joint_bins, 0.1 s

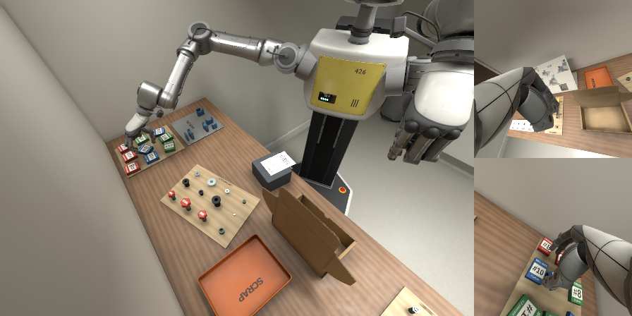R joints 38 99 -55 98 66 -45 57, 586 -681 99, 0 0 -100, 88 -48 0, 62, tips 12 13 134, 26 91 135, 6 91 135, -11 43 71. L joints 106 60 -59 110 86 -97 73, 614 131 441, 0 0 -100, -100 0 0, 0, tips 23 -48 86, 18 -52 135, 6 -47 80, -11 -44 72. Torso joints 705. Base. Camera 962 27 748, -55 -36 -75, -47 88 -8

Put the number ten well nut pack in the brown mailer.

127 127 128 128 126 129 130 159 128 128 128 128 128 128 128 128 128 128 128 128 128 128 128 128 128 128 128 0 128 128 128 128 128 128 128 128 128 128 128 128 128 128 128 128
